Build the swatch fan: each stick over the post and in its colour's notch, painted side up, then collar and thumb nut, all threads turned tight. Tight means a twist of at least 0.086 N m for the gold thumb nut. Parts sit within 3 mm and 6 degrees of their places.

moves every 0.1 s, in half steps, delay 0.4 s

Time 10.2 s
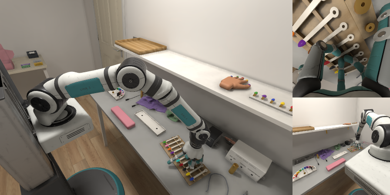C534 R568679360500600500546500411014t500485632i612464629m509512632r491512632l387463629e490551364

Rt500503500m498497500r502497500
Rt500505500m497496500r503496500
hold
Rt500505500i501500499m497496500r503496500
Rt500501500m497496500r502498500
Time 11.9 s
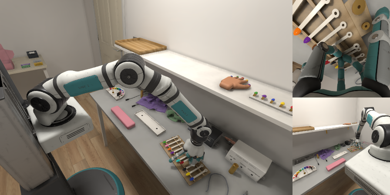C534 R568673360500600500546500411007t500489633i607465634m507509633r493509633l395466636e488547364

R495488503i497501502l501500501
R491470508502496499500
R479452523500486496500
R462444544498476489500
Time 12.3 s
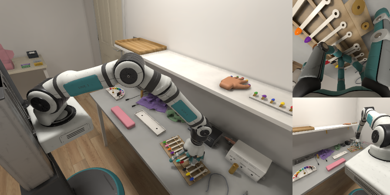C534 R568673360500600500546500411007t500489633i606466635m507509633r493509633l396466636e488547364

R447442562498466482500
R438440571498460475500
R435442573498454471500
R433448577496450472500
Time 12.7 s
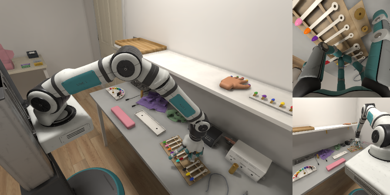C534 R564665366504600500554498416007t500489633i604466636m507509633r493509633l397466637e483536367

R429458579495446477500
R430466580492444484500
R431474582491442489500
R431482585488440493500
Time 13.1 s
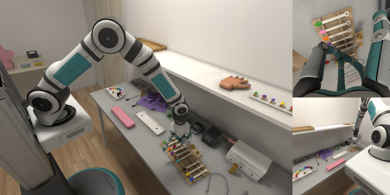C534 R551653381524597502577482439007t500489633i604466636m507509633r493509633l397466637e468517374

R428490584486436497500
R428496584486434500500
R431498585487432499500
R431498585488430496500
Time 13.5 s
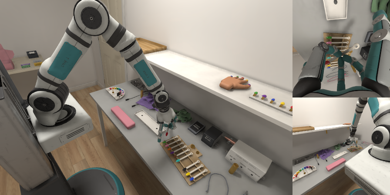C534 R537647400531595507593471479007t500489633i604466636m507509633r493509633l397466637e456508380

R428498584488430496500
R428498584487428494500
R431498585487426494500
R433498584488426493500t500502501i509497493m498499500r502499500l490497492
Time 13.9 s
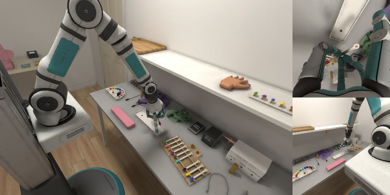C534 R521647419528595512590469530005t500490632i604466636m507509632r493508632l397466637e449505387

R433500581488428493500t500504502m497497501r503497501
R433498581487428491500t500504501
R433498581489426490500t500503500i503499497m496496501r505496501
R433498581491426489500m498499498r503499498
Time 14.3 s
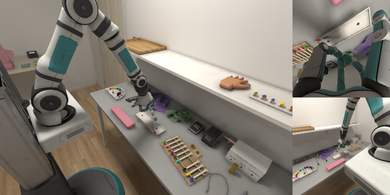C534 R506647437525595517559471576004t500491631i605466636m507508632r493508632l395466636e443503393

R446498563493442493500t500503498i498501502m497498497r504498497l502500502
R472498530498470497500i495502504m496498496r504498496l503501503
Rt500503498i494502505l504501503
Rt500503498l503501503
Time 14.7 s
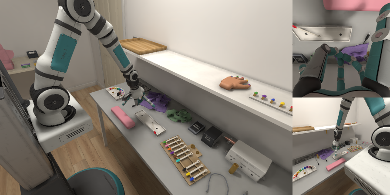C534 R492647455522595521508477597000t500494634i612464630m507506635r494506635l387463629e437503400

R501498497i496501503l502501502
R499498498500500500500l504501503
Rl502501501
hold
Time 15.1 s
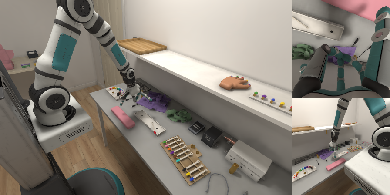C534 R488647459520595523494478597000t500495633i607465634m507506634r494506634l391465633e436504402

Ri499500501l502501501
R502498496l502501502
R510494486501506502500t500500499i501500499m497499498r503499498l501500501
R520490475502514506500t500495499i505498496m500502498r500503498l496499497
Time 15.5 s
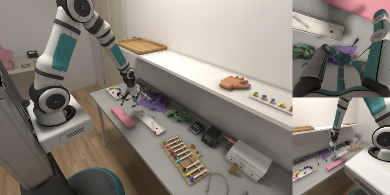C534 R488647460520595523494478597000t500495633i605466636m507506634r494506634l394466635e436504402

R537492457501530509500t500491499i508497493m502505498r498506498l493497494
R551498443500546512500t500492500i508497494m502505499r498506499l492497494
R558504434503558512500
R558506434507566507500
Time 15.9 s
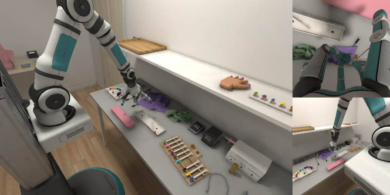C534 R490646457519596522499478597001t500493633i605466635m507507634r494506634l395466635e437503400

R554512437509568506500t500499500
R550522442509568506500i501500499m500501500
R547534448508568512500
R544544453505566516500
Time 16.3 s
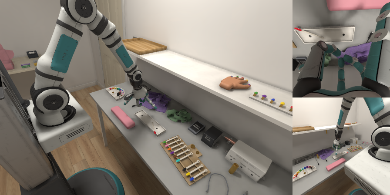C534 R502647445520597517540476589013t500486633i612463630m509511633r492512633l388463630e442504396

R542552454498564523500
R540556455492562529500
R538554459490552525500
R534552464490542521500
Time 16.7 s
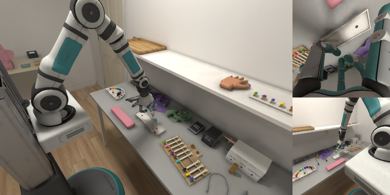C534 R513654433518598512580478556014t500485633i611464631m509512633r492512633l388463630e451509396

R521544477493526512500
R508534490498510504500
R500518496500502500500
hold
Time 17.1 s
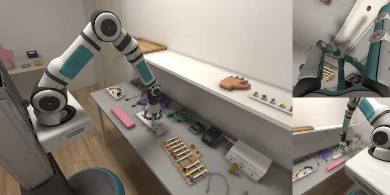C534 R521666424502600501598498521014t500485633i611464631m509512633r492512633l388463630e465521397

hold
hold
hold
R500498500
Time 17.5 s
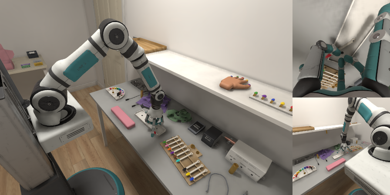C534 R522671423500600500599500516014t500485633i611464631m509512633r492512633l388463630e469525398

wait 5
R499502498498500504500
R499506498497502507500
R498510501497502509500
R500508500497502509500
R499508498497500509500
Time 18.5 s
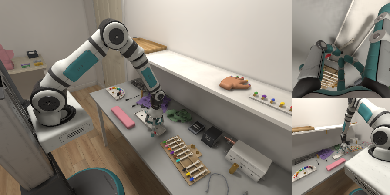C534 R522671423500600500599500516014t500485633i611464631m509512633r492512633l388463630e469525398

R498508497497500509500
R499508498497502509500
R500508500497502509500
R499510498497502509500
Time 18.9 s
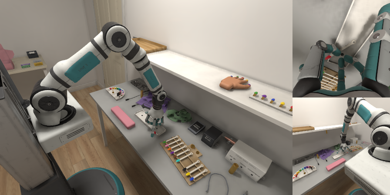C534 R522673423493600497599507515014t500485633i611464631m509512633r492512633l388463630e472529399

R499512498498502508500
R499516498
R497520499
R497514499
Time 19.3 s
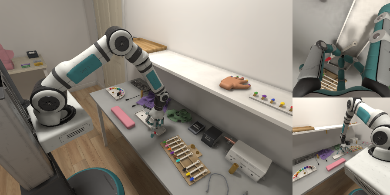C534 R521675423486599495598515514014t500485633i611464631m509512633r492512633l388463630e474533400

hold
hold
hold
hold
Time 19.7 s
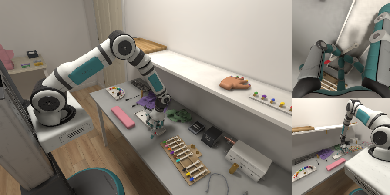C534 R521679423483598494598518513014t500485633i611464631m509512633r492512633l388463630e476536401

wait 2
Rt500504500m498497500r502497500l499500499
Rt500505500m497496500r503495500
Rt500505500m497496500
Rt500505500m497496500r503495500
Rt500501500m497496500r501499499
Rm496495501
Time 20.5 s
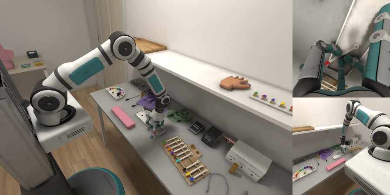C534 R521679423483598494598517513011t500487633i611464631m508511633r492511633l388464630e476536401

Rt500503498m497498500r502498498
Rt500504497i500500499m499500498r503496497l500500499
R499496498i499501501l501500501
R499490498i498501502l502501501
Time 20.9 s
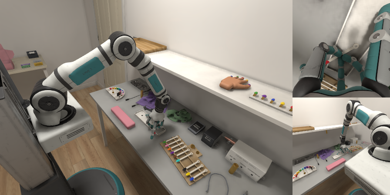C534 R521679423483598494598517513005t500489634i611464631m506507633r493509635l389464631e476536401

R499482498t500503498i499500501l501500501
R499478498
R499478498l504501503
R499480498t500502499r504495496l501501501
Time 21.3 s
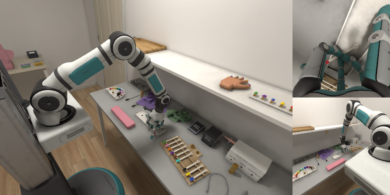C534 R521679423483598494598518513003t500490634i609465633m505505632r493509635l391465633e476536401

R499484498
R499492498498500501500l501500501
hold
Rl501500500
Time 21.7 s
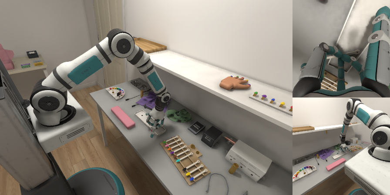C534 R521675423483598494598517513003t500491633i608465634m506505632r493509635l393465635e474533400

Rl499500499
R496498493502496499500
R490498480502490496500
R485498469503486493500
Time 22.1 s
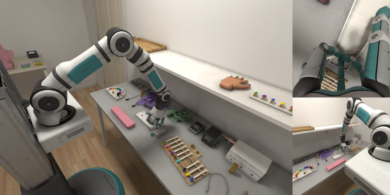C534 R521674423483598494598518513003t500491634i608465634m506505632r493509635l394465635e474532400

R485496465505484492500
R482498461505482492500
R482498461505482492500
R482498461505482492500
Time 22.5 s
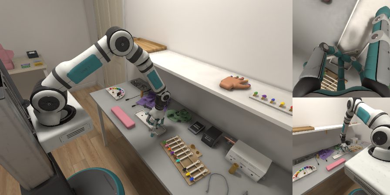C534 R520674421485599494597516518003t500491634i608465634m506505632r493509635l396466637e473530398

R482498461505482492500
R482498461505482492500
R482498461505484492500
R482500461503484493500
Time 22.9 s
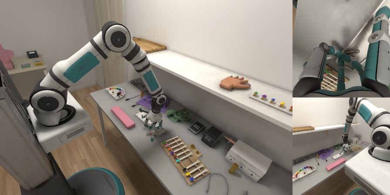C534 R517673413491600496595510531003t500491634i608465634m506505632r493509635l396466637e470525394

R482504461503486493500
R483516466502490496500
R488534474501494497500
R493542485
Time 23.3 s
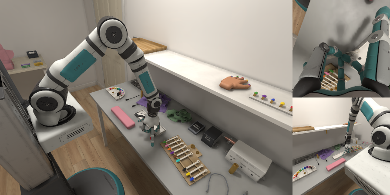C534 R513673405497600499590503543003t500491634i608465634m506505632r493509635l396466637e469521389

R496538493500500500500
R498524497
R499510498
hold
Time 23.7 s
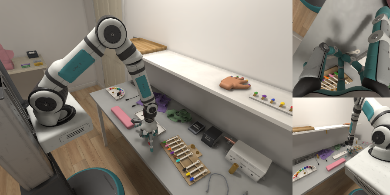C534 R510679399500600500587500549003t500491634i608465634m506505632r493509635l396466637e472524387

hold
Rt500501499r503496497l498499499
Rr501499499l499500499
Rt500499500m500501500r500501500l501500500
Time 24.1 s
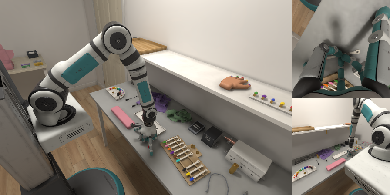C534 R510683398500600500587500549003t500491634i608465634m506505632r493509635l396466637e474526388

Rm501501500l501500501
Rt500498500r499501500l503501502
Rt500498500m501502500r499501500
Rt500496500m502503500r498503500l501500501
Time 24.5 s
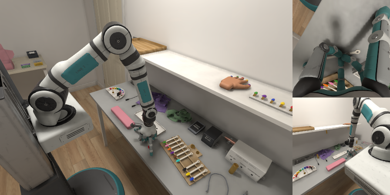C534 R510683398500600500587500549004t500490633i608465634m506506632r493509635l396466636e474526388

Rt500495500i502500499m502505500r498503499l496499497
Rt500497500i503499497m502504501l493498494
Rt500499499i504499496m501503501r500501498l493498494
Rr501500499l496499496
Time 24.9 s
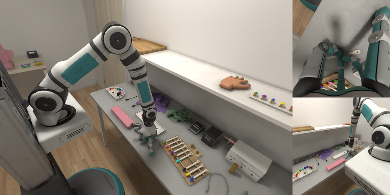C534 R510683398500600500587500549008t500488633i608465634m507507632r492511635l397467637e474526388

Rr501499499l496498497
Ri503499498l496499496
Rm500501500l496499497
Ri504499496l496499496
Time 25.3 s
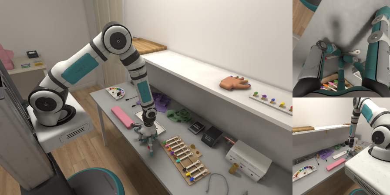C534 R510683398500600500587500549014t500485633i608465633m509511632r491513633l392465634e474526388

R499498498500502500500i503499497
R499498498500514500500
R501498497502528499500
R502498499502534499500
